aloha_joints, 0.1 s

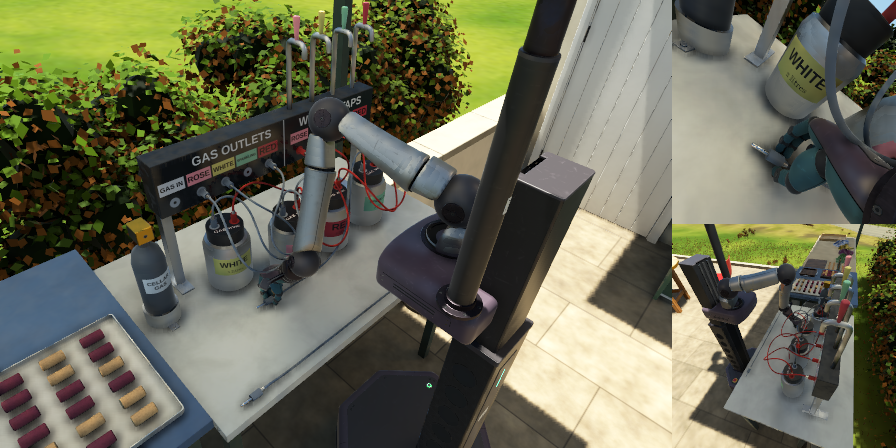R joints -14 75 27 109 41 -53 -25, 434 241 15, 0 5 -100, 100 -3 0, 20, tips 15 29 124, 24 64 125, 6 64 125, -10 40 66, -21 39 60. Torso joints 771. Base. Camera -287 766 993, 53 -57 -62, -70 -71 5
[-0.241, 1.309, 0.467, 1.906, 0.719, -0.918, -0.437, 0.20, 0.015, 0.029, 0.124, 0.024, 0.064, 0.125, 0.006, 0.064, 0.125, -0.010, 0.040, 0.066, -0.021, 0.039, 0.060, 0.771, 0.000, 0.000, 0.000]

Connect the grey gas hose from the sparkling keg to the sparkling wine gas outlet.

[-0.241, 1.310, 0.467, 1.905, 0.718, -0.917, -0.437, 0.15, 0.015, 0.034, 0.124, 0.024, 0.060, 0.125, 0.006, 0.060, 0.125, -0.010, 0.040, 0.066, -0.021, 0.039, 0.060, 0.771, 0.000, 0.000, 0.000]
